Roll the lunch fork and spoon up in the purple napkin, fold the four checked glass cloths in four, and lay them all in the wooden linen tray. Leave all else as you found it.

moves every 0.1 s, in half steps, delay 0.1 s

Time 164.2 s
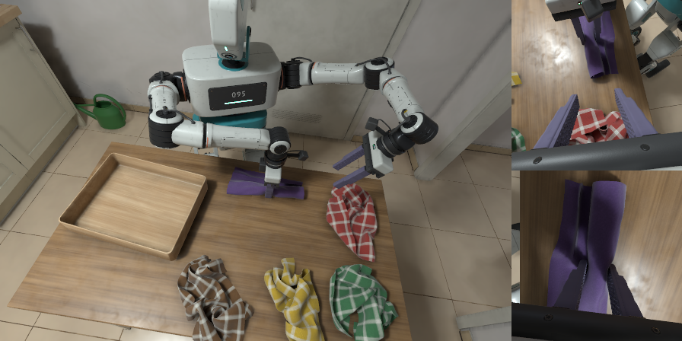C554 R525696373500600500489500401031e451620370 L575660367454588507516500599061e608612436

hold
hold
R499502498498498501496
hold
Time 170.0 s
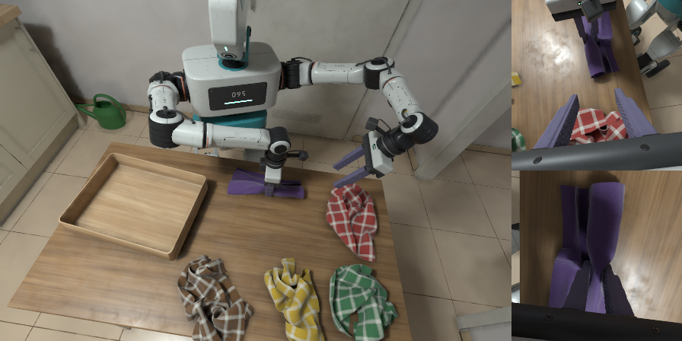C554 R525696373500600500489500401020e451620370 L575660367454588507516500599061e608612436

R499504498500500500490
hold
hold
hold
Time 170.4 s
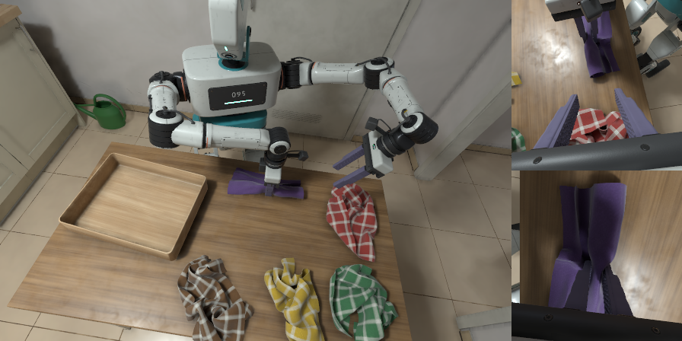C554 R525696373500600500489500401020e451620370 L575660367454588507516500599061e608612436

hold
R500504500498500501509
hold
hold
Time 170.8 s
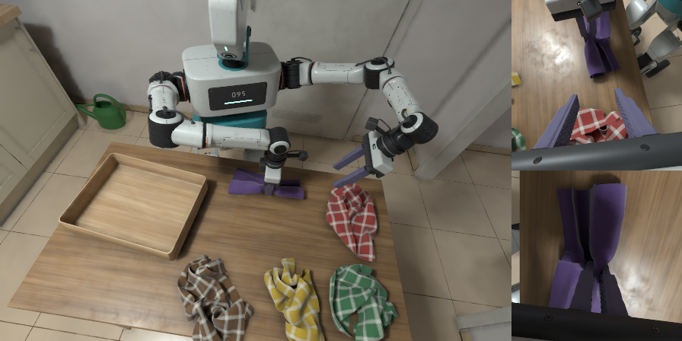C554 R525696373500600500489500401011e451620370 L575660367454588507516500599061e608612436

hold
R500504500500500500496
R500504500500500500496
hold
hold
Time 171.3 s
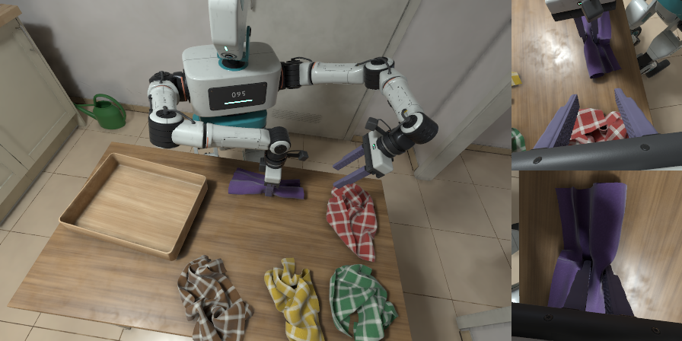C554 R525696373500600500489500401020e451620370 L575660367454588507516500599061e608612436

hold
R500504500500500500496
hold
hold
hold
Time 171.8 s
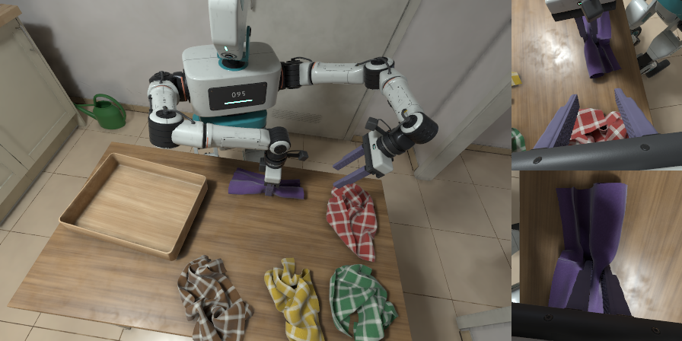C554 R525696373500600500489500401012e451620370 L575660367454588507516500599061e608612436

R500504500498500501497
hold
R499504498500500500497
hold
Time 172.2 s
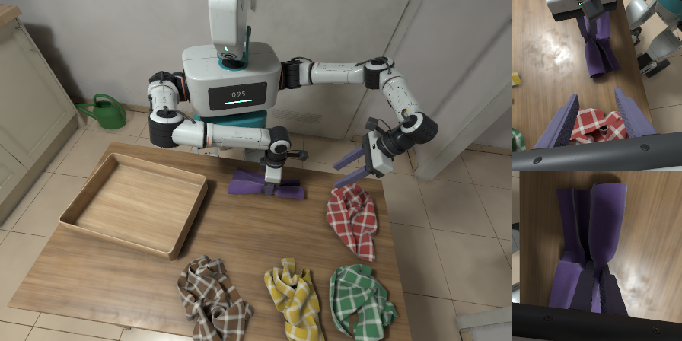C554 R525696373500600500489500401010e451620370 L575660367454588507516500599061e608612436

hold
hold
hold
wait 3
R500492500
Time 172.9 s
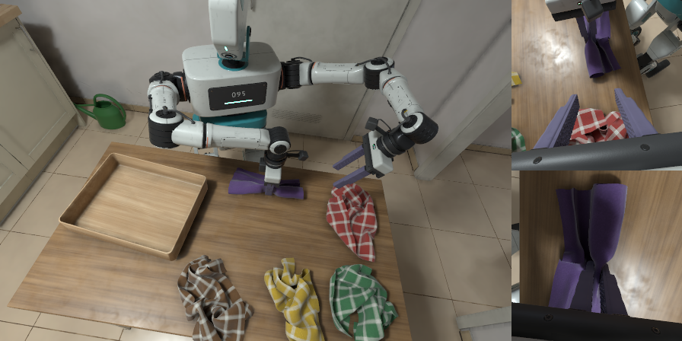C554 R525696373500600500489500401010e451620370 L575660367454588507516500599061e608612436

R499482498
R500474497
R500472497500502500500
R500472497
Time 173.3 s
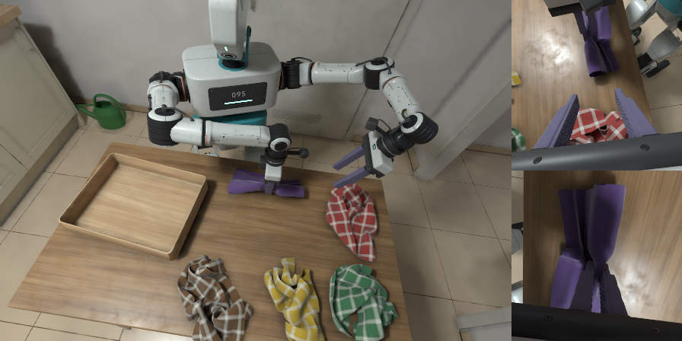C554 R525692373500600500488500401010e451617371 L575660367454588507516500599061e608612436

R499474498
R496474498
R496474498
R496476498
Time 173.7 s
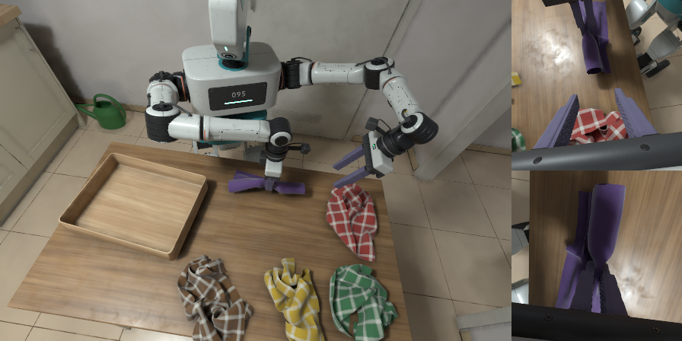C554 R525686372500600500488500401010e450615371 L575660367454588507516500599061e608612436

R495476497
R496474495
R497474497
R495476497
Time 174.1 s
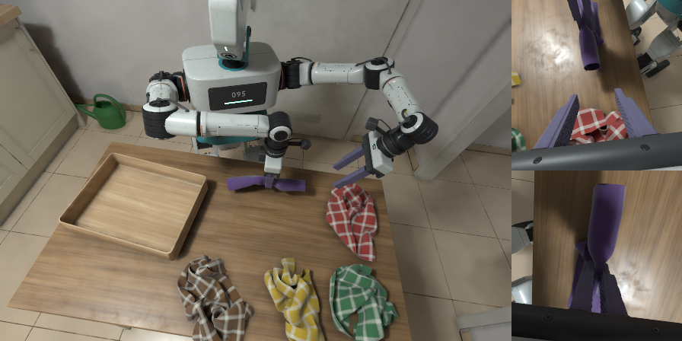C554 R524681372500600500488500401010e449613372 L575660367454588507516500599061e608612436

R495476497
R495474497
R496476498
R497486500
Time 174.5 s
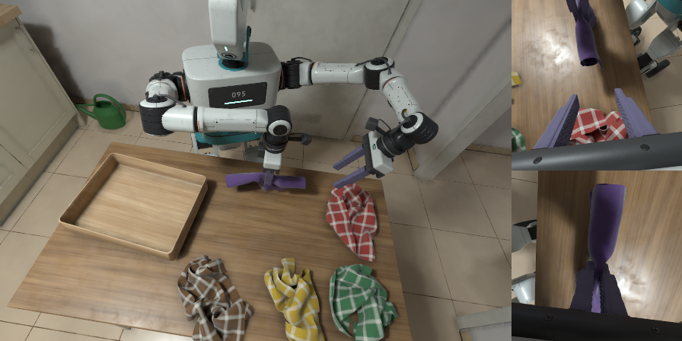C554 R523676371500600500488500401010e448611373 L575660367454588507516500599061e608612436

hold
hold
hold
hold
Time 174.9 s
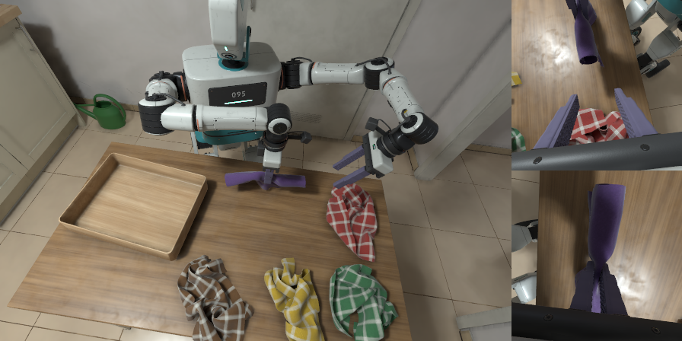C554 R522675371500600500488500401010e448610373 L575660367454588507516500599061e608612436

hold
hold
hold
hold
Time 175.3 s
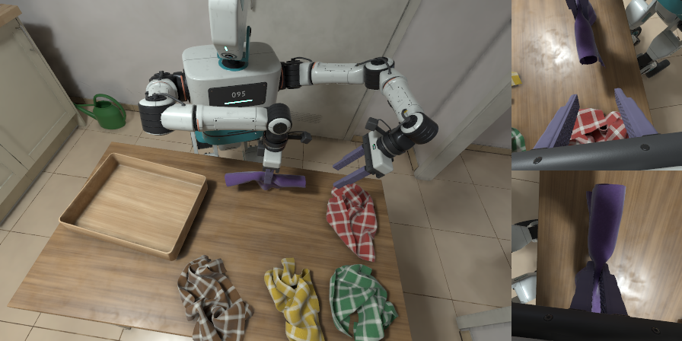C554 R522675371500600500488500401010e448610373 L575660367454588507516500599061e608612436

hold
hold
R484480490
R469460482
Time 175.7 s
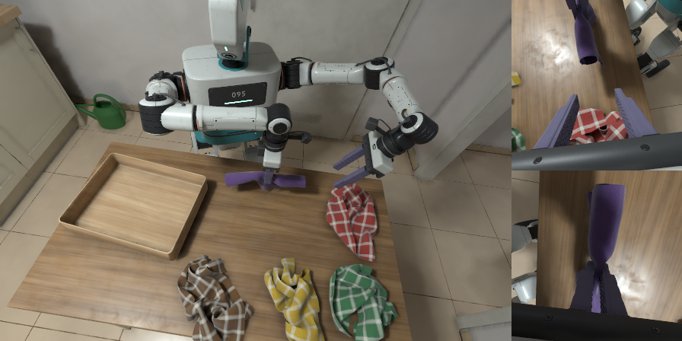C554 R521673370499600500488500401010e447610373 L575660367454588507516500599061e608612436

R460454481
R457462484500502500500
R453472485
R449480486500502500500
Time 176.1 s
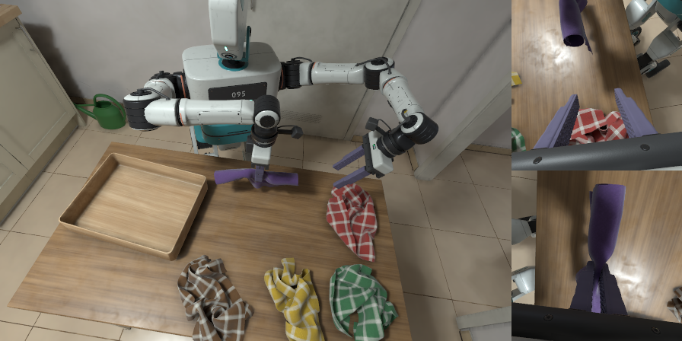C554 R512665366500600500487500401010e438607373 L575660367454588507516500599061e608612436

R443490488
R440496491500502500500
R438498492
R438498492501502502500e444500505
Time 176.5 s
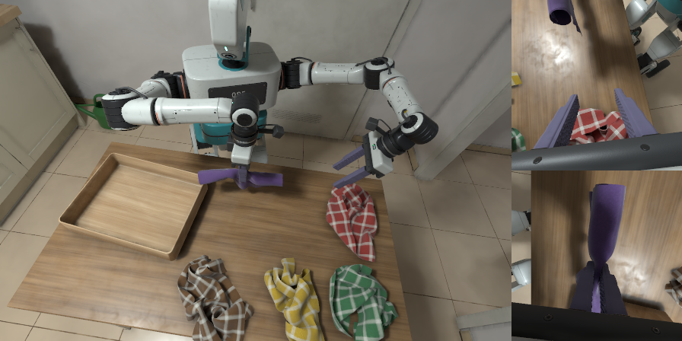C554 R499663364501600500486500401010e425607372 L575660367454588507516500599061e608612436

R438500492501502502500e445498510
R438500492e444506508
R438498492501502502500e444510508
R437500491501504502500
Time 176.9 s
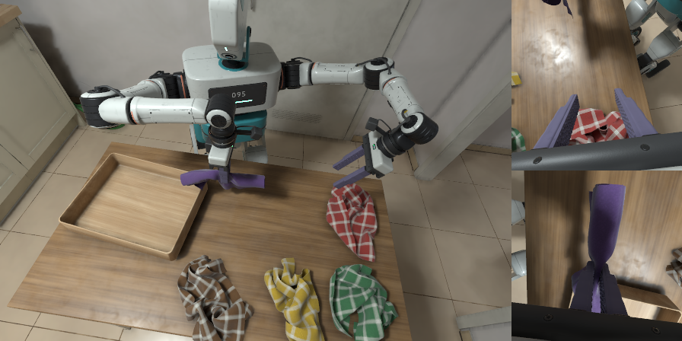C554 R485663362500600500484500401010e412608374 L575660366454588507516500599061e608612436

R438500492 L500500500
R438498492500502500500
R438498492
R440500491498502501500
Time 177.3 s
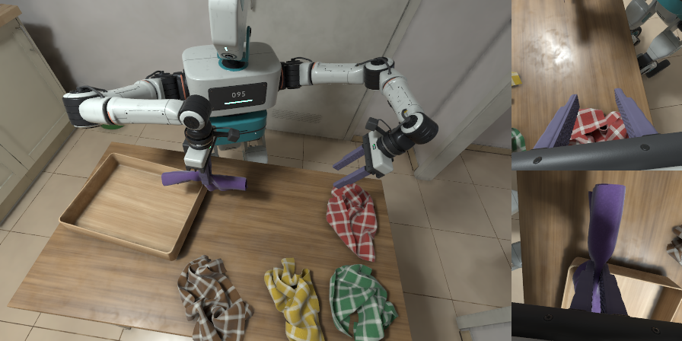C554 R471663360501600500483500402010e399612377 L575660366454588507516500599061e608612436

R440500491
R438498492501502502500
R437498491
R437500491500502500500e455512528
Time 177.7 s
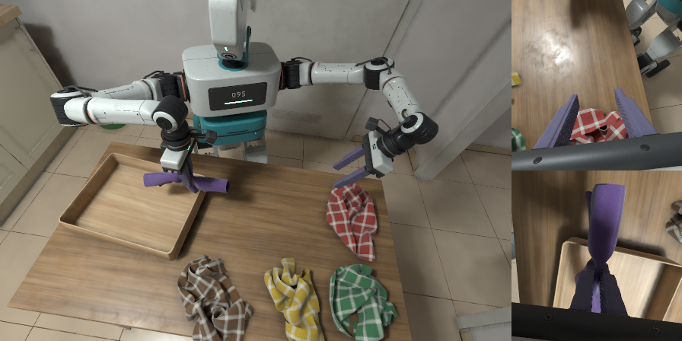C554 R457663358500600500481500402010e389615382 L575660366454588507516500599061e608612436

R438500492500504500500e457510529
R438498492
R438500492
R439504494501502502500
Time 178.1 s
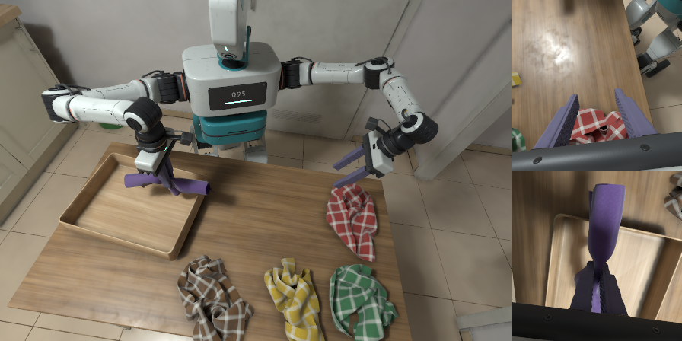C554 R443663356501600500480500402010e379619388 L575660366454588507516500599061e608612436

R439508494
R441512495498504501500
R442516497498504501500
R446520496500504500500
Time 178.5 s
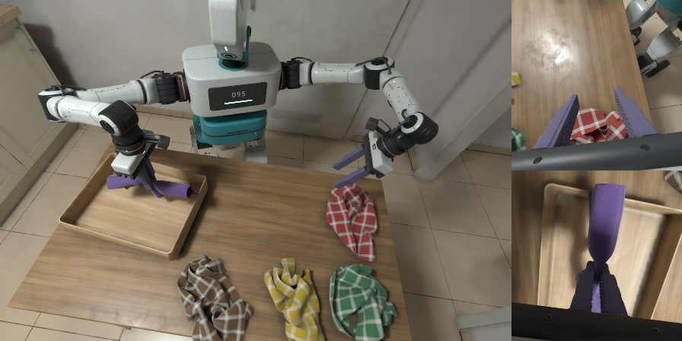C554 R430666355500600500477500403010e371624394 L575660367454588507516500599061e608612436

R456528498
R466536497
R479546500
R489550499500502503500
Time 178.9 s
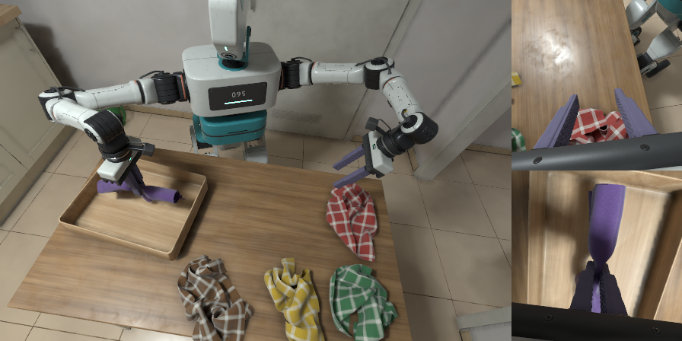C554 R422674355500600500476500403010e367630399 L575660366454588507516500599061e608612436

R496530498
R500508500500500500500
hold
hold
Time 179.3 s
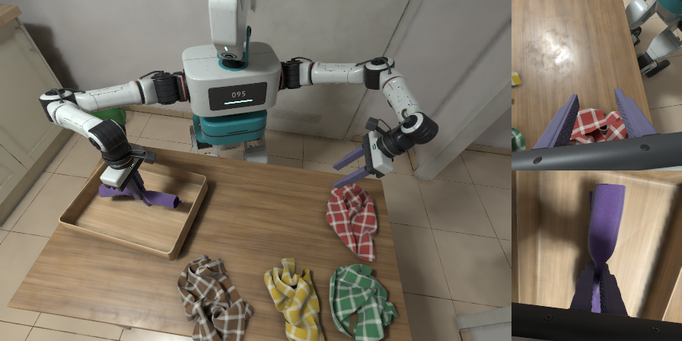C554 R422678354500600500475500403010e366631400 L575660367454588507516500599061e608612436

hold
hold
hold
hold
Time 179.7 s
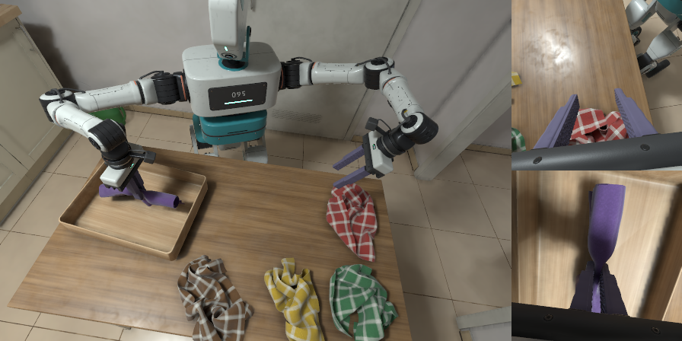C554 R422678354500600500475500403010e366631400 L575660366454588507516500599061e608612436

hold
hold
R501510504
R501520507
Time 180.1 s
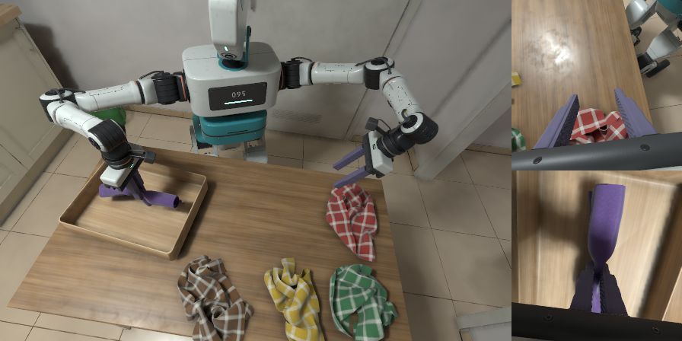C554 R422678354500600500475500403010e366631400 L575660366454588507516500599061e608612436

R502522509
R503518510
R505516515
R504514517
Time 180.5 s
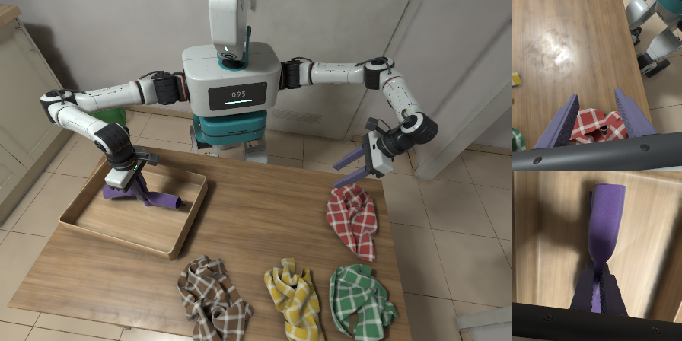C554 R423684357500600500475500403010e365633401 L575660366454588507516500599061e608612436

R504514520
R504512520
R506510519
R506510519
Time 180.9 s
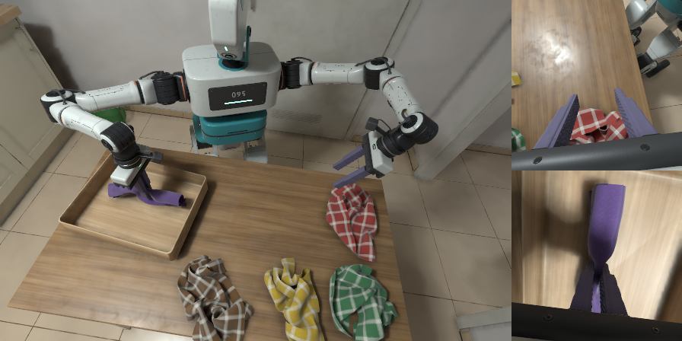C554 R424686362500600500475500403010e363634403 L574660366454588507516500599061e608612436

R505508522
R505508522
R505508522
R504508523
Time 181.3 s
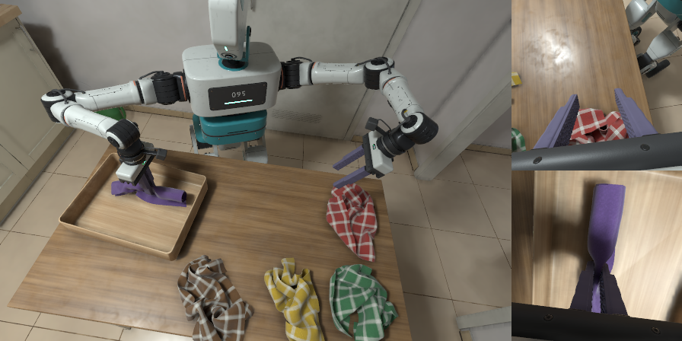C554 R425689366500600500475500403010e362635405 L575660366454588507516500599061e608612436

R504506523
R507506523
R507508523
R505508522
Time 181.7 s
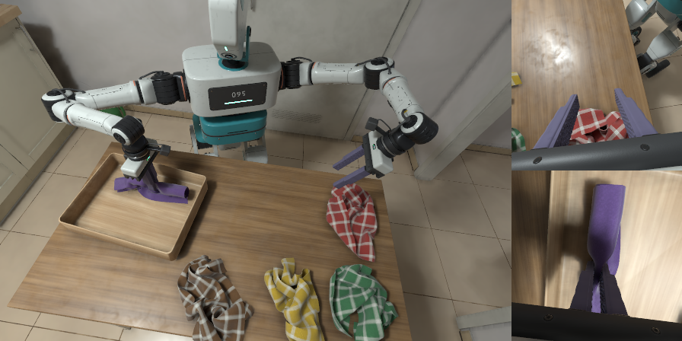C554 R426690371499600500475500403010e361636407 L575660366454588507516500599061e608612436

R505506522
R507506520
R505504512
hold
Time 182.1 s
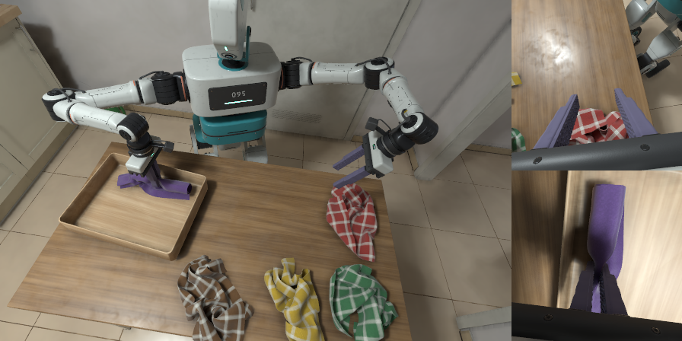C554 R427692375500600500475500403010e361637408 L575660366454588507516500599061e608612436

hold
R499500498510500497500
R500500497520500496500
R499502496523500496500
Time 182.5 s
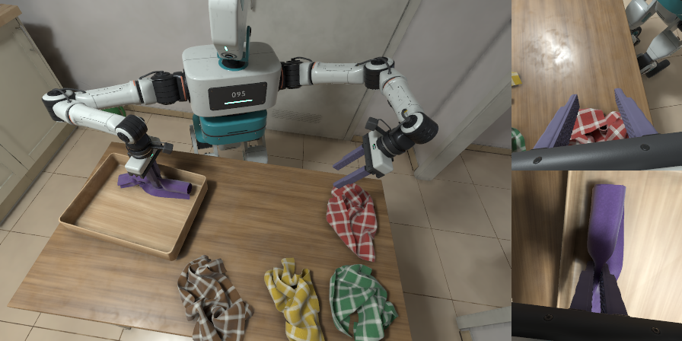C554 R427692375501600508475508403010e362637406 L574660367454588507516500599061e608612436

R499502496521500497500e508488485
R499500496520500496500
R499498496520500496500
R499500498521500497500
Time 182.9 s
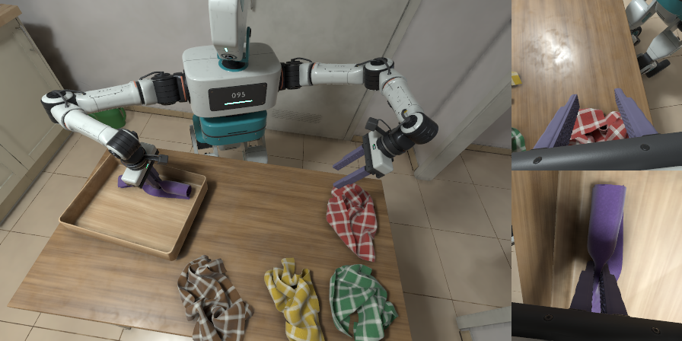C554 R427692374504597524476524406010e364635402 L575660366454588507515500599061e608613436

R499500496521500497500
R499500496523500496500
R499500496523500496500
R499500496520500496500
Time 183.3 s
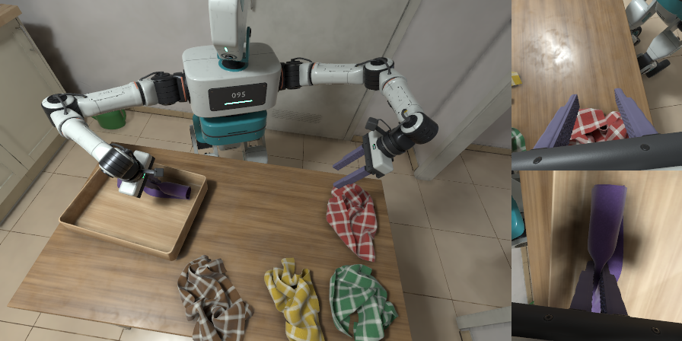C554 R426692373507591541477541412010e368634397 L574660366454588507516500599061e608613436

R499498496520500496500
R499498496521500497500
R499498496519500497500
R500500497512500498500
